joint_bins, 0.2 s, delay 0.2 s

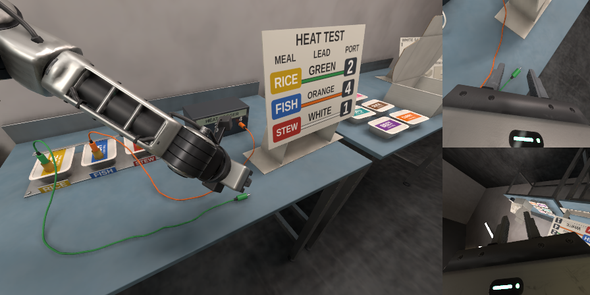R joints -54 35 136 135 -77 94 143, 123 -503 342, 81 -40 -42, 3 75 -66, 32. L joints 118 34 -128 132 47 -52 -83, 426 77 92, 58 -25 -77, -35 -93 4, 48. Torso joints 416. Base. Head 17 38. Camera 123 25 422, 75 23 -61, 29 -96 0

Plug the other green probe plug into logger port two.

128 128 128 128 128 128 128 73 126 128 126 131 122 129 126 112 128 128 128 128 128 128
